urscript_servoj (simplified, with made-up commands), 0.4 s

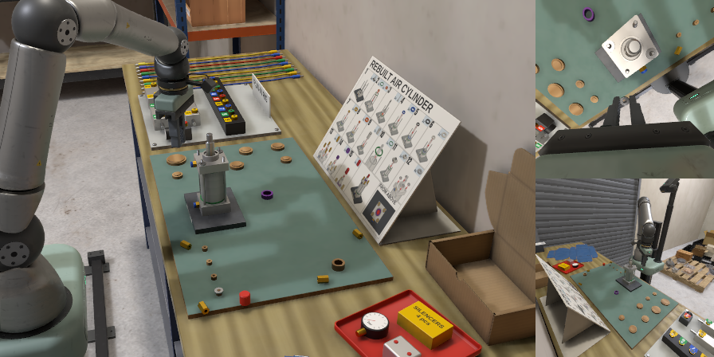R joints -12 15 35 105 -9 63 81, 383 303 1043, 0 0 -100, -51 -86 0, 16. Torso joints 487. Base. Camera 244 -1004 1667, 23 84 -49, 96 -26 -1
servoj([-0.2093, 0.2626, 0.6030, 1.8276, -0.1620, 1.0995, 1.4093])
rq_move(218)
set_torso([0.487])
set_base([0.000, 0.000, 0.0000])

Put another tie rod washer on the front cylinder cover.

servoj([-0.1775, 0.2613, 0.5365, 1.7645, -0.1478, 1.1562, 1.5244])
rq_move(222)
